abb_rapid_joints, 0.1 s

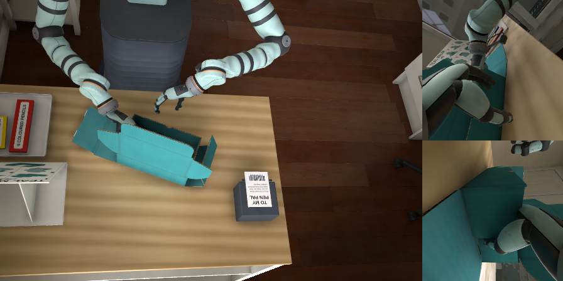R joints 23 20 -26 104 39 -47 -32, 538 -64 24, 67 1 -74, 29 92 28, 0, tips 10 34 103, 17 43 105, 7 44 106. L joints 38 49 -42 120 76 -57 -5, 429 66 67, 22 -18 -96, -20 95 -23, 56, tips 13 -5 105, 18 -73 106, 3 -74 105. Torso joints 208. Base. Camera 1066 -64 1221, -40 21 -89, 7 98 19
T_ROB_R: MoveAbsJ [23.3,20.2,-26.2,104.0,38.7,-47.2,-31.9], vmax, fine, tool0;
T_ROB_R: g_MoveTo 0.0;
T_ROB_R: Set_thumb [10.4,34.1,102.9];
T_ROB_R: Set_index [16.9,43.1,104.6];
T_ROB_R: Set_middle [7.2,43.6,105.9];
T_ROB_L: MoveAbsJ [37.7,48.9,-42.3,120.3,75.9,-56.9,-4.9], vmax, fine, tool0;
T_ROB_L: g_MoveTo 55.9;
T_ROB_L: Set_thumb [13.0,-4.9,104.6];
T_ROB_L: Set_index [17.6,-73.2,105.6];
T_ROB_L: Set_middle [3.5,-73.6,105.4];
Set_torso [207.8];
Set_base [0.0,0.0,0.0];

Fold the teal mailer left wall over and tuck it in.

T_ROB_R: MoveAbsJ [22.6,19.9,-26.6,103.4,36.9,-45.2,-33.4], vmax, fine, tool0;
T_ROB_R: Set_thumb [16.4,58.5,90.0];
T_ROB_R: Set_index [16.5,26.8,95.8];
T_ROB_R: Set_middle [3.9,32.1,99.2];
T_ROB_L: MoveAbsJ [33.6,53.0,-38.1,121.4,77.4,-53.6,-0.6], vmax, fine, tool0;
T_ROB_L: g_MoveTo 56.3;
T_ROB_L: Set_thumb [13.1,-4.8,104.6];
T_ROB_L: Set_index [17.6,-73.4,105.6];
T_ROB_L: Set_middle [3.4,-73.7,105.2];
Set_base [0.0,-0.1,0.0];
